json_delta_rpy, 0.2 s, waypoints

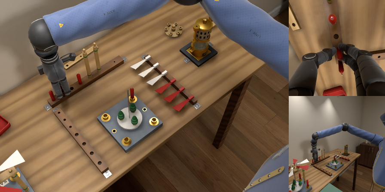R 902 146 899, -2 1 -100, -92 39 2, 2, tips 0 -12 177, 15 12 179, -15 14 178. Base. Camera 192 506 1972, 35 -42 -84, -76 -64 0

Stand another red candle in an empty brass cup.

{"arm": {"position": {"x": -0.4, "y": 0.0, "z": 0.0}, "grip": 0.00, "thumb": {"thumb_x": 0.0, "thumb_y": -0.1, "thumb_z": -0.5}, "index": {"index_x": 0.0, "index_y": 0.7, "index_z": -1.2}, "middle": {"middle_x": 0.0, "middle_y": -4.5, "middle_z": 0.1}}}
